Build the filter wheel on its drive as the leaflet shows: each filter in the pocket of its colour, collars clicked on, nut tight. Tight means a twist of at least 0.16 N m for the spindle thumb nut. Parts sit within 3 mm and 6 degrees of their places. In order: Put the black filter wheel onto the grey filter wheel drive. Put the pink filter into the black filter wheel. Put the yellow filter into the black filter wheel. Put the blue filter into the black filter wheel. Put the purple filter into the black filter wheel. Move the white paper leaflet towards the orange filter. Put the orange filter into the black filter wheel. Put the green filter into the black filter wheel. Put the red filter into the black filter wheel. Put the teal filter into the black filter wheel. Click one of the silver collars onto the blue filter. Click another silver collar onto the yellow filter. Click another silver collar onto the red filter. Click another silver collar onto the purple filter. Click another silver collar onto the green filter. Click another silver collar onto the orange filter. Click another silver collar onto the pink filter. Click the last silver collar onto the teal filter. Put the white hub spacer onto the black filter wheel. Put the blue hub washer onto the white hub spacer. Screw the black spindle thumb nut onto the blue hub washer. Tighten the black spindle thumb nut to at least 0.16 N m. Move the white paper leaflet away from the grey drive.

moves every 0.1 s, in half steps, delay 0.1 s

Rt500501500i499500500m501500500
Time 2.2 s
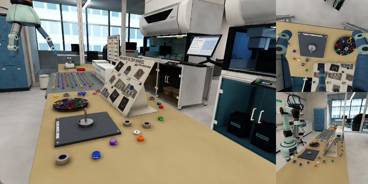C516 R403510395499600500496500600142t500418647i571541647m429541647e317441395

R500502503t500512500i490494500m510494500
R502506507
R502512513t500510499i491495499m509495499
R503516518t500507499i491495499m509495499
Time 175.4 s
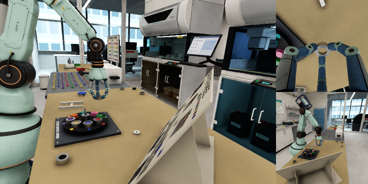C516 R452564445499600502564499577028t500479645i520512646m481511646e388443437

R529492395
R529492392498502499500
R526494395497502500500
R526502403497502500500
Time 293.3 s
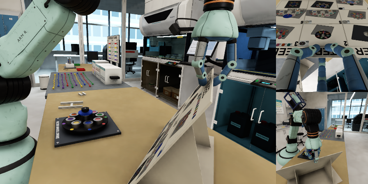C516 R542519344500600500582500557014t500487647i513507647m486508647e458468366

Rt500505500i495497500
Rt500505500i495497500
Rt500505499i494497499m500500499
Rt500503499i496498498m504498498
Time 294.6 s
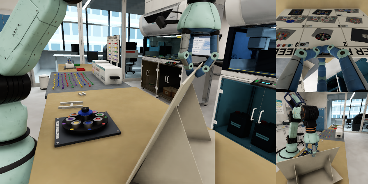C516 R532514349500600500582500557002t500495646i507504646m488507646e450460370

R440472529t500510495i486492491m514492492
R457472521t500511494i485491490m515491491
R477466511
R489460509t500512493i485491490
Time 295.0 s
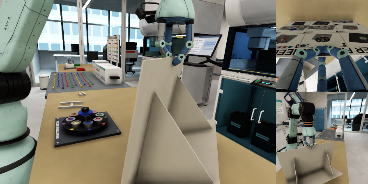C516 R520508354500600500582500557000t500495646i506504646m490506646e436451375

R490466523500498500500
R483478544
R473488567500494500500
R467492586500486500500
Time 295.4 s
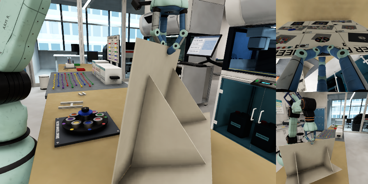C516 R517502362500600500581500558000t500495646i506504646m490506646e433449377

R462496595502480501500
R461496599502476501500
R461498599502474501500
R460498600503474500500
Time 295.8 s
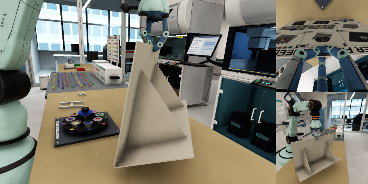C516 R509502383500600499571501571000t500495646i506503646m490506646e423446383

R460498600501474498500
R461498599500474500500
R462498600502472501500
R461498602502472501500
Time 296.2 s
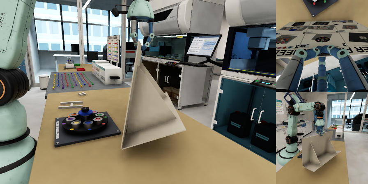C516 R500502405500600499555501583000t500495646i506504646m490506646e416444386

R460498600503474500500
R460498600503474500500
R461498602502472501500
R462498600502474501500
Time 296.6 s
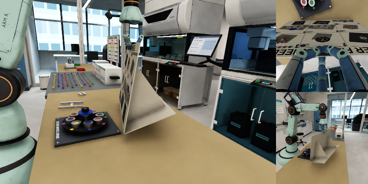C516 R492502427500600499537501593000t500495646i506504646m490506646e414444388

R461498602503474500500
R460498600503472500500
R461498602502474501500
R462500600502476501500
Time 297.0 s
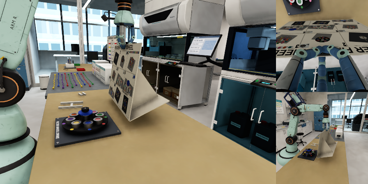C516 R483501450500600499517501599000t500495646i506504646m490506646e416445393

R466502593502480501500
R467502583502486501500
R474508565503492500500
R480516549
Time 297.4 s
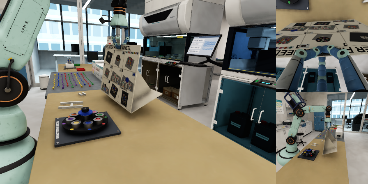C516 R476502469500600499504501600000t500495646i506503646m490506646e420449402

R489526528
R501534511
R519532512
R538526520
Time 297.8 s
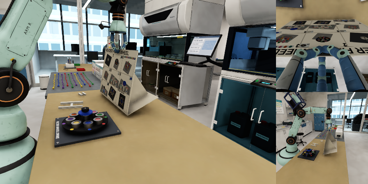C516 R474509475500600500503500600000t500495646i506503646m490506646e421451406

R559524530
R567526535
R563528534
R554530529
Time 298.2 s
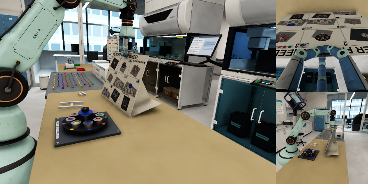C516 R487514482499600500503500600001t500495646i507503646m489506646e429458414

R541526520
R526522512
R513512506
Rm517490489
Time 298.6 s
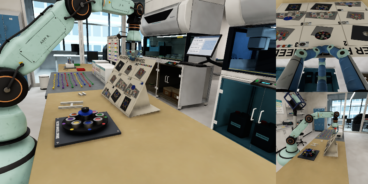C516 R495518486499600500503500600002t500495646i507503646m488507647e437466421

hold
R498502499
R500498500500500500500
hold
hold
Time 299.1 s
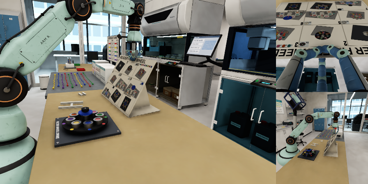C516 R495518486499600500503500600002t500495646i507503646m488507647e438467422

hold
R500500500
Rt500507495i489494492m513492491
Rt500495499i500501497m503498496
Rt500485500i511508500m495502499
Rt500484501i512509501m493504500
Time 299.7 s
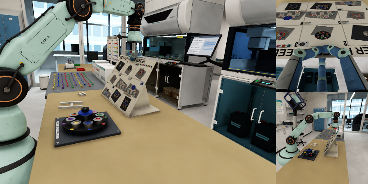C516 R495519486499600500503500600005t500492645i508503645m487507646e438467422

Ri511508503m493504501
Rm495503501
Rt500500501i501500501m498501500
Rt500496501i504502500m495503500
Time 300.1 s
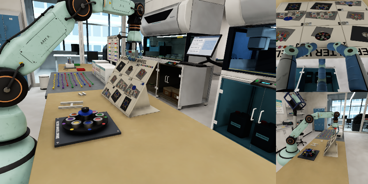C516 R495519486500600500503500600030t500478646i519512647m479512647e437467422

R500480500t500495500m497502499
R502456501m498501500
R502444501t500498500
R497444497t500496500i504502500m498501500
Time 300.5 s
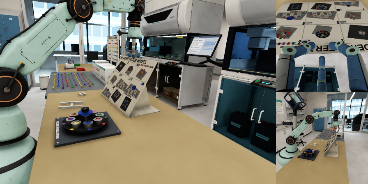C516 R496512486500600500503500600038t500473646i523513647m476514647e438468423

R489462491t500489500i510506500m491505500
R482482481
R471490466
R459488453
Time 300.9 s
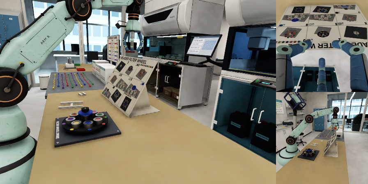C516 R493505483500600500503500600057t500463646i531518647m469518647e437467422

R448486444
R445486441
R451486444
R459488453
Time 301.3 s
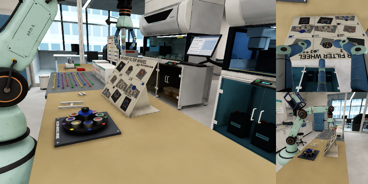C516 R481502471500600501503499600060t500462646i533519647m467519647e425453408

R469492465
R477494475
R488498487
hold
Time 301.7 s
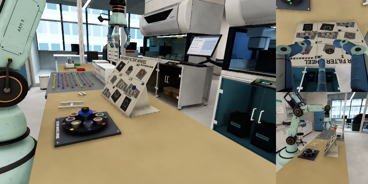C516 R475500464500600501503499600060t500462646i533519647m467519647e418447399

R500500500
hold
R500500500
hold
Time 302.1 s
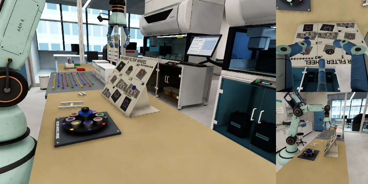C516 R475500464500600500503500600060t500462646i533519647m467519647e417447399

hold
hold
hold
hold
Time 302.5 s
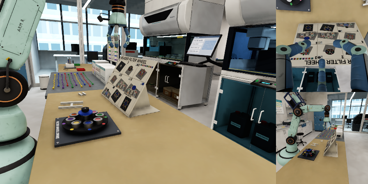C516 R475501464500600500503500600060t500462646i533519647m467519647e418447399

hold
hold
hold
hold
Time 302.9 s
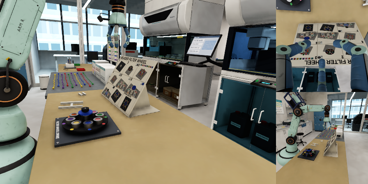C516 R475501464500600500503500600060t500462646i533519647m467519647e418447399

done
